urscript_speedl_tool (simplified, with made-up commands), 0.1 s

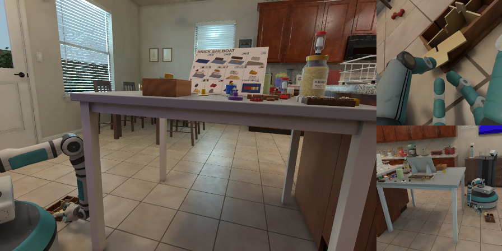R -752 816 1075, -80 39 44, 34 92 -19, 24, tips 0 -21 146, 112 -36 130, 11 16 146, -11 16 146, -109 -36 133. Base. Camera 888, 1 21 98, 100 -3 0

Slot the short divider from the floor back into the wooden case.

speedl(in_tool([-0.003, 0.040, 0.029, 0.14, -0.01, 0.01]), a=5)
rq_move(214)
set_thumb([0.000, 0.000, 0.000])
set_index([0.000, 0.000, 0.000])
set_middle([0.000, 0.000, 0.000])
set_ring([0.000, 0.000, 0.000])
set_little([-0.015, -0.006, -0.020])
set_base([0.000, 0.000, 0.00])
